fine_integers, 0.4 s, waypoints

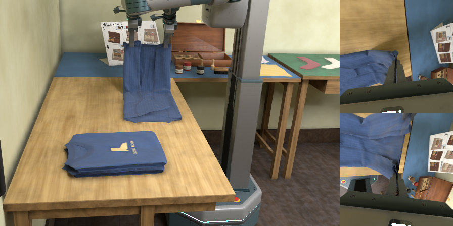R 308 -124 253, 0 -50 -87, 0 -87 50, 4. L 491 -130 255, 0 -38 -93, -1 -93 38, 4. Base. Camera 617 1995 710, -15 -92 -37, -99 14 5
30774,-12441,25322,26173,-66,-50,433,49109,-12968,25489,27523,-108,15,423,0,0,0

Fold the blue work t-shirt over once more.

30776,-12742,25293,26183,-62,-47,0,49104,-13269,25457,27536,-109,17,0,51,2555,-3
